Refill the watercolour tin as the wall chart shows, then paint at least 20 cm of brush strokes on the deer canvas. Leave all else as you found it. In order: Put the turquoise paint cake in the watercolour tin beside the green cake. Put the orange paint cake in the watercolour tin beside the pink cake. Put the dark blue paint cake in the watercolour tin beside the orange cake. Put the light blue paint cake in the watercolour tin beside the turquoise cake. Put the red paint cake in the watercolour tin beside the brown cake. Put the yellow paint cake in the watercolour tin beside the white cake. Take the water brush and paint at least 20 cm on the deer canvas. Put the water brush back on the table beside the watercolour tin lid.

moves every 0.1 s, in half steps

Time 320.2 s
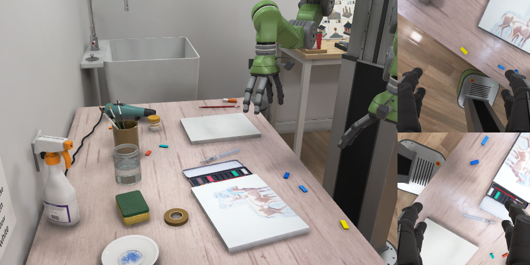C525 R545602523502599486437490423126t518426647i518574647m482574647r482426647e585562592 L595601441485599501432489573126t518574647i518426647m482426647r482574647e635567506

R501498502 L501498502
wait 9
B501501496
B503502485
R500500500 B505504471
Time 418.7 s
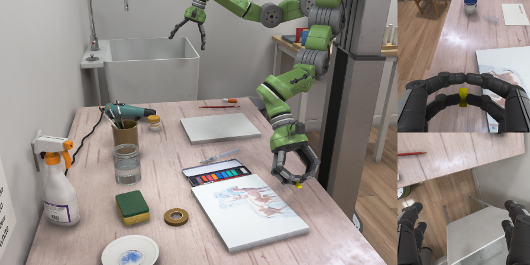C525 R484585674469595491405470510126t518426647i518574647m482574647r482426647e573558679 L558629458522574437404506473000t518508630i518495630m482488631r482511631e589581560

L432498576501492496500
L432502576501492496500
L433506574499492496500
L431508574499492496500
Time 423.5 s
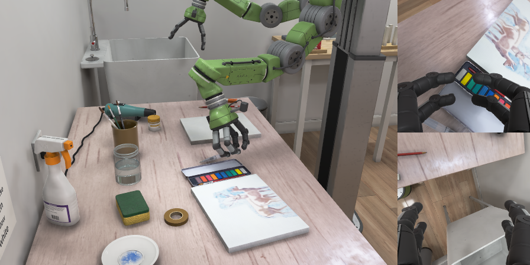C525 R484585674469595491405470510126t518426647i518574647m482574647r482426647e573558679 L523631501537588470452490413024t518520631i518480631m482480631r482520631e567574559

L495494538505454524500
L495496538505454524500
L495496536505454524500
L495498536505454524500
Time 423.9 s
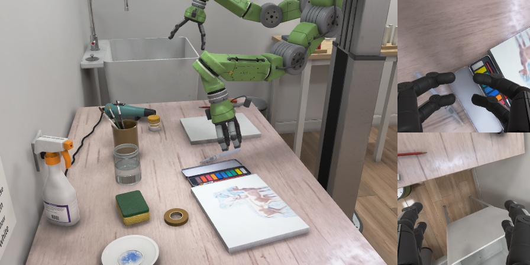C525 R484585674469595491405470510126t518426647i518574647m482574647r482426647e573558679 L521631510529594484488487402024t518520631i518480631m482480631r482520631e569575560

L495502538505454524500
L494502540506454524500
L494504540506454524500
L495504538505454524500
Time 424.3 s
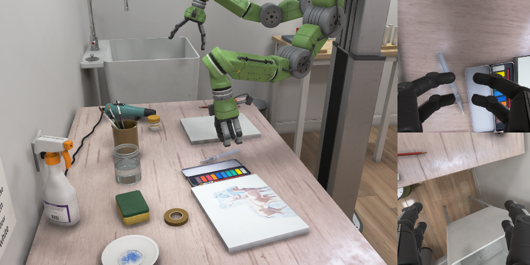C525 R484585674469595491405470510126t518426647i518574647m482574647r482426647e573558679 L519632518514599495525492403024t518520631i518480631m482480631r482520631e575579563

L498506534503456521500
L497508530504462519500
L497518522503476513500
L499524512502488507500
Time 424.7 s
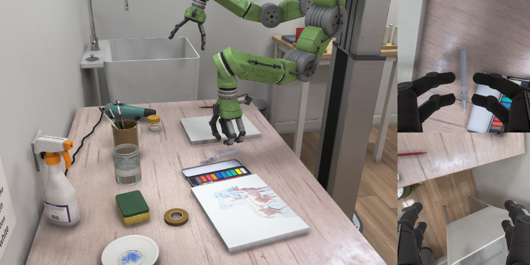C525 R484585674469595491405470510126t518426647i518574647m482574647r482426647e573558679 L518634525501600500551499414024t518520631i518480631m482480631r482520631e581583566

L501516506
hold
hold
hold
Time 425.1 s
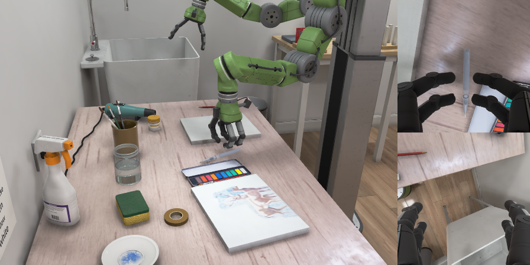C525 R484585674469595491405470510126t518426647i518574647m482574647r482426647e573558679 L518636526500600500552500415024t518520631i518480631m482480631r482520631e582584567

L504516499
L506532499
L504534501
L501528502
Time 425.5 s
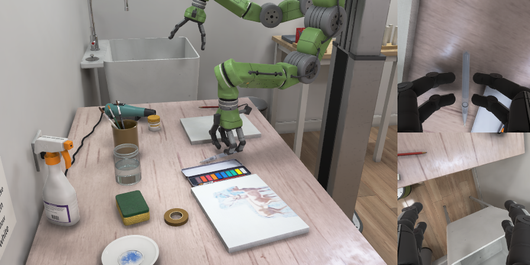C525 R484585674469595491405470510126t518426647i518574647m482574647r482426647e573558679 L518643525501600500552500415024t518520631i518480631m482480631r482520631e582585567

L498518508
L495506513
L494500517
L493500519
